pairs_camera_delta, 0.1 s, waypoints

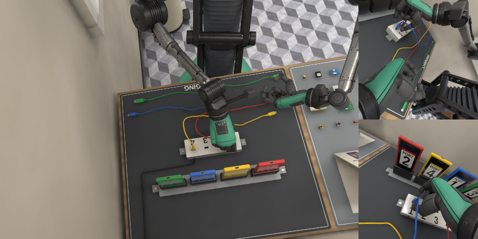R 178 75 982, 32 33 89, 6 93 -36, 13, tips 15 27 125, 15 67 125, 6 43 73, -10 40 65, -22 39 59. L 299 -125 993, -48 -71 52, 66 -68 -32, 16, tips 17 -25 106, 17 -68 108, 6 -43 74, -10 -40 66, -21 -39 59. Base. Camera 1021, -10 -35 -93

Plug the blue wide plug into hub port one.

R: position x=+0 y=+0 z=+0 rotation rx=+0.1 ry=+0.0 rz=+0.0 grip=+1 thumb thumb_x=+0 thumb_y=-1 thumb_z=+0 index index_x=+0 index_y=+1 index_z=+0 middle middle_x=+0 middle_y=+0 middle_z=+0 ring ring_x=+0 ring_y=+0 ring_z=+1 little little_x=+1 little_y=+0 little_z=+2 | L: position x=+0 y=+0 z=+0 rotation rx=-0.4 ry=+0.1 rz=-0.5 grip=-1 thumb thumb_x=+0 thumb_y=+0 thumb_z=+1 index index_x=+0 index_y=+1 index_z=+0 middle middle_x=+0 middle_y=+0 middle_z=+0 ring ring_x=+0 ring_y=+0 ring_z=+0 little little_x=+0 little_y=+0 little_z=+0 | base forward=+0 left=+0 turn_left=+0.0
